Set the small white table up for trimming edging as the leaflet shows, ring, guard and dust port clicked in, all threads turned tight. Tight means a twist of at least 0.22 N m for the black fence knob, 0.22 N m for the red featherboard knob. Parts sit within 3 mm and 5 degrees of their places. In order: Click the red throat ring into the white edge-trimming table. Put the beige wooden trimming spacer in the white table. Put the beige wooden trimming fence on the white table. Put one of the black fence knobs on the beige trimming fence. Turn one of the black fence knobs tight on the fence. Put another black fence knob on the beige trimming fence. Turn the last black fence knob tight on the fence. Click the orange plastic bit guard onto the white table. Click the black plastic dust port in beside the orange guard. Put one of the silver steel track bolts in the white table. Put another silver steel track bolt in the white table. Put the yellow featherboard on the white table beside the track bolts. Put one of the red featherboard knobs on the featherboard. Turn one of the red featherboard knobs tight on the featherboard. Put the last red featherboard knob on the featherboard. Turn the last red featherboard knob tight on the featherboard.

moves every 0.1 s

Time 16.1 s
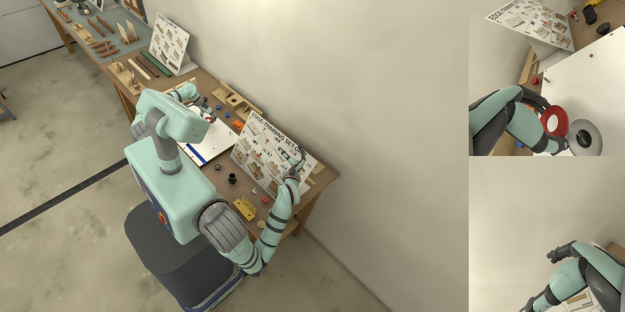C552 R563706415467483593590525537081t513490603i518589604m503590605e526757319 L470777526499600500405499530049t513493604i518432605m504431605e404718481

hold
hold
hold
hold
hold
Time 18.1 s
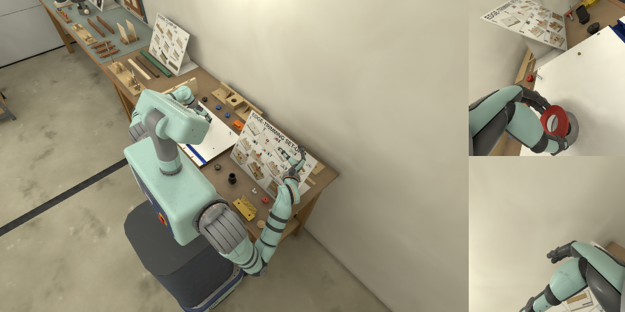C552 R563706415467483593590525537081t513490603i518589604m503590605e526757319 L463781525499600499404499528049t513493604i518432605m504431605e399720478

L500512499
L500508499
L500505498
L500503498
hold
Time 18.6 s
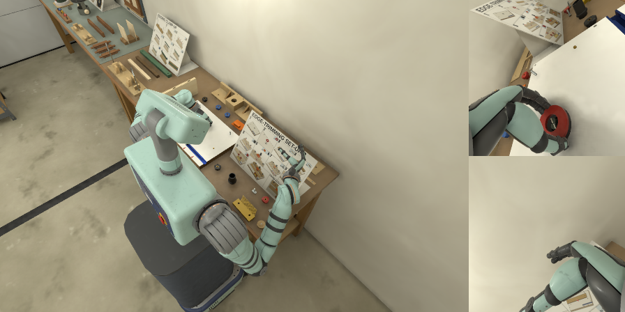C552 R563706415467483593590525537081t513490603i518589604m503590605e526757319 L463786525499600500404499528049t513493604i518432605m504431605e402723477

hold
Lt501493500i499504500
Lt500498500i500501500m500501500
Lt500501500i500499500m500499500
Lt500501500i500499500m500498500
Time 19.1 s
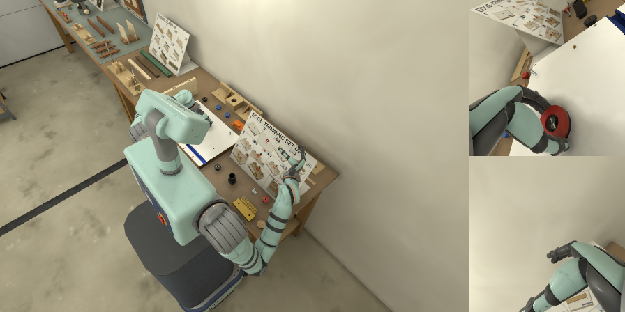C552 R563706415467483593590525537081t513490603i518589604m503590605e526757320 L463786525499600500404499528051t513494604i518430605m504431605e402723477

Lt500502500i500498500m500497500
Lt500502500i500498500m500497500
Lt500505500i500494500m500493500
Lt500504500i500494500m500491500
Lt500502500m500492500
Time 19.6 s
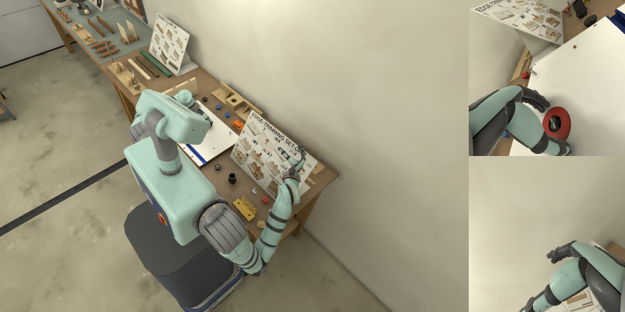C552 R563706415467483593590525537081t513490603i518589604m503590605e526757320 L463786525499600500404499528061t513498604i518425605m503425605e402723477

Lm500494500
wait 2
Lm500499500
Lm500501500
hold
Lm500502500
L500496499m500503500
L499490499
L499486499
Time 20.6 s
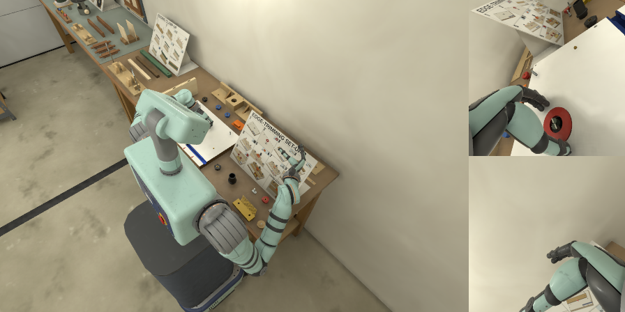C552 R563706415467483593590525537081t513490603i518589604m503590605e526757319 L463785525499600500404499528064t513499604i518423605m503422605e401722478

L500490498
hold
hold
hold
L500498499t500493500i500506500m500506500
Lt500488500i500511500m500511500
